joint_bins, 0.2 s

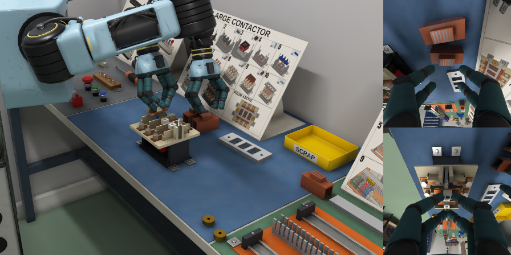R joints 107 13 -106 117 -83 96 -97, 339 -67 136, 12 -39 -91, 96 30 0, 10, tips 18 -12 131, 19 15 131, -19 6 128, -19 -6 128. L joints 106 19 -123 89 -60 44 59, 499 -4 80, 3 -37 -93, 99 10 0, 43, tips 19 29 131, 19 -30 131, -19 -30 131, -19 29 131. Torso joints 718. Base. Camera 9 -1178 681, 31 83 -47, 94 -34 3

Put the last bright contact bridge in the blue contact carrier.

128 128 128 128 128 128 128 0 128 127 129 128 130 129 128 130 129 128 126 129 128 128 128 128 128 128 128 98 128 128 128 128 128 128 128 128 128 128 128 128 128 128 128 128
